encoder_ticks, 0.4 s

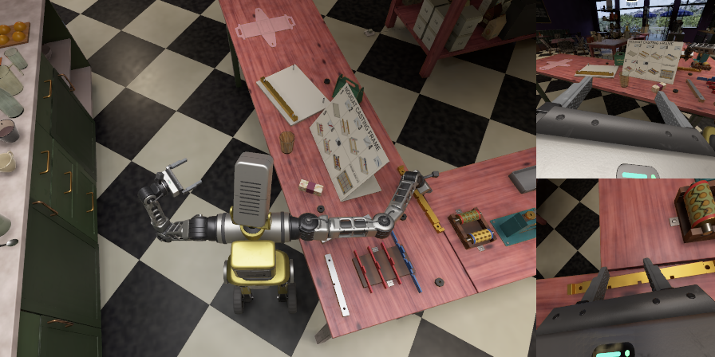R joints 81 94 -86 61 -116 54 47, 325 -824 1048, 23 -62 -75, -94 -35 0, 60. L joints 15 41 55 136 -63 90 -18, 292 270 1281, 60 -79 -11, -79 -57 -23, 110. Torso joints 471. Base. Camera -465 -102 2547, 49 3 -87, 0 -100 -3
2965,3120,1067,2742,730,2660,2584,60,2222,2511,2674,3599,1326,3068,1840,110,471,0,0,2048

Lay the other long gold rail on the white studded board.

2922,3099,1023,2668,788,2578,2571,60,2222,2511,2674,3600,1326,3068,1840,110,471,0,0,2048
